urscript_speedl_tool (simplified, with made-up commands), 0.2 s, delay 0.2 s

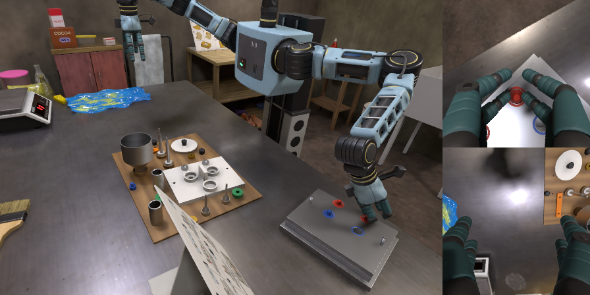R -320 244 1044, 0 100 0, 44 0 -90, 112, tips 19 -66 131, 19 66 131, -19 66 131, -19 -66 131. L 425 503 506, 50 87 0, -1 0 -100, 12, tips 18 15 131, 19 -13 131, -19 -15 131, -19 15 131. Base. Camera 578, 2 53 85, 100 -4 0

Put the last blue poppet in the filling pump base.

right: speedl(in_tool([0.000, 0.000, 0.000, 0.00, 0.00, 0.00]), a=5)
right: rq_move(0)
right: set_thumb([0.000, 0.000, 0.000])
right: set_index([0.000, 0.000, 0.000])
right: set_middle([0.000, 0.000, 0.000])
right: set_ring([0.000, 0.000, 0.000])
left: speedl(in_tool([0.015, 0.001, -0.025, 0.00, 0.00, 0.00]), a=5)
left: rq_move(199)
left: set_thumb([0.000, 0.000, 0.000])
left: set_index([0.000, -0.005, -0.001])
left: set_middle([0.000, 0.000, 0.000])
left: set_ring([0.000, 0.000, 0.000])
set_base([0.000, 0.000, 0.00])
